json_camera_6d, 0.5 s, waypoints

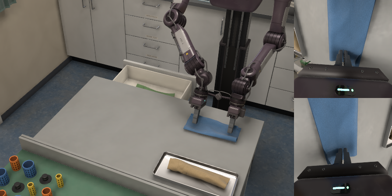R 228 108 1809, -17 95 26, -38 18 -91, 5. L 383 148 1754, -17 95 26, 38 -18 91, 4. Base. Camera 2069, -1 -78 -62
{"right": {"position": [0.228, 0.108, 1.809], "rotation": [0.908, 0.253, -0.333, -0.383, 0.183, -0.905], "gripper": 0.005}, "left": {"position": [0.383, 0.148, 1.754], "rotation": [-0.908, -0.252, 0.335, 0.384, -0.182, 0.905], "gripper": 0.004}, "base": [0.000, 0.000, 0.000]}

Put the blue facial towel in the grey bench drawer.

{"right": {"position": [0.228, 0.110, 1.810], "rotation": [0.908, 0.250, -0.335, -0.385, 0.187, -0.904], "gripper": 0.007}, "left": {"position": [0.382, 0.151, 1.755], "rotation": [-0.908, -0.253, 0.335, 0.384, -0.181, 0.905], "gripper": 0.007}, "base": [0.000, -0.001, 0.000]}
